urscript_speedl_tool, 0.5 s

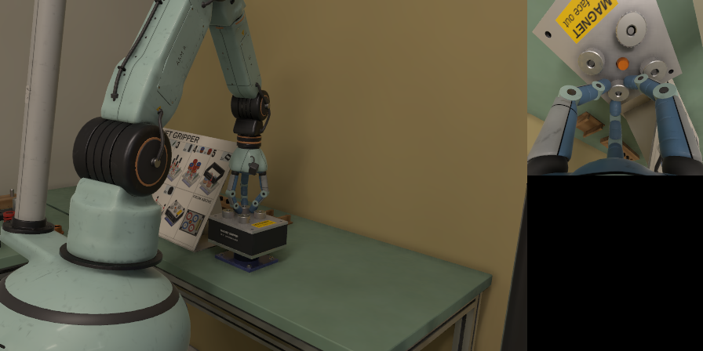R -27 348 1217, 0 100 1, -94 0 35, 27, tips 0 -15 147, 21 10 147, -23 13 146. Base. Camera 472, 1 22 98, 100 -5 0

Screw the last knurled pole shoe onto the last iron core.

speedl(in_tool([0.000, -0.001, 0.000, -0.01, -0.01, 0.89]), a=5)
rq_move(242)
set_thumb([0.000, 0.027, -0.017])
set_index([-0.039, -0.022, -0.023])
set_middle([0.038, -0.023, -0.019])
set_base([0.000, 0.000, 0.000])
